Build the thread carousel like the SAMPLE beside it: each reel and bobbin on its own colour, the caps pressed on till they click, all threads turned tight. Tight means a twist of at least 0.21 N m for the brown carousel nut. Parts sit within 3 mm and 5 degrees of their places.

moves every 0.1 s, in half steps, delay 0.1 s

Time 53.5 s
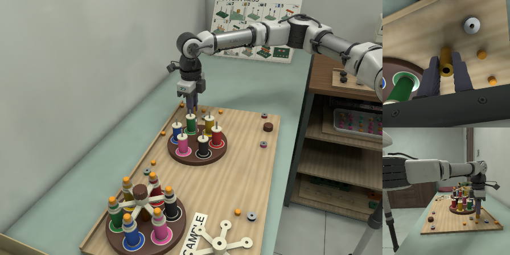C536 R498636457500600499546501589018e586577477

R502440489
R501418475
R502412457
R505420440
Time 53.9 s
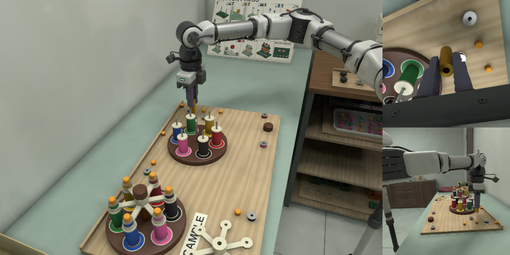C536 R498625455500600499546501589018e586571477

R505428430
R506438422
R506458411
R507478407
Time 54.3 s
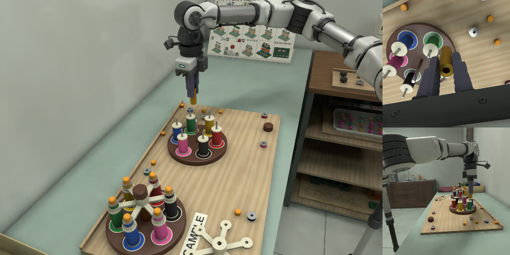C536 R499609441500600499546500589018e583562474

R506494415
R505504430
R504508457
R503506481
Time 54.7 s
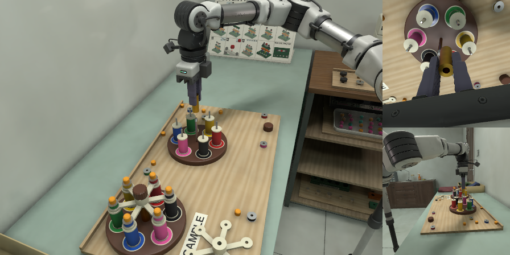C536 R501607424500600500546500589018e577560470

R499504496
hold
hold
hold
